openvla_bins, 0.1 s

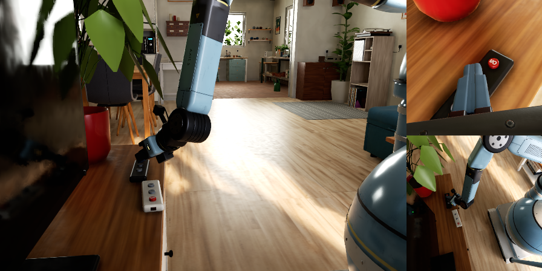R -180 62 946, -65 39 65, 64 -19 75, 0. Camera 337, 0 -97 -24

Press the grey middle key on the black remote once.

127 129 128 128 128 128 3
